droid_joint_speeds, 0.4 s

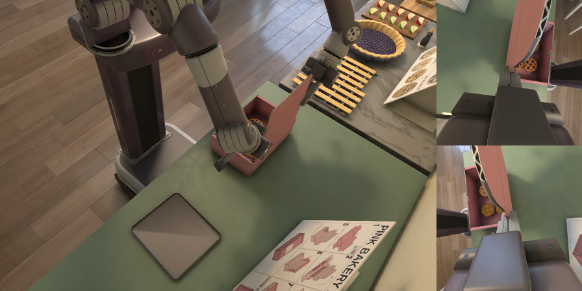R joints 6 43 31 69 50 55 -132, 516 -96 167, -2 63 -78, 100 0 -2, 5. L joints 9 45 28 70 48 56 -133, 516 123 165, -2 -63 -78, -100 0 2, 5. Torso joints 789. Base. Camera 734 -599 876, -34 48 -81, 76 64 7

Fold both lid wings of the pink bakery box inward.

[0.01, -0.08, 0.05, 0.08, 0.03, -0.03, -0.06, 0.92, 0.01, -0.02, -0.06, 0.15, 0.03, -0.04, -0.08, 0.92, 0.000, 0.000, 0.000, 0.000]
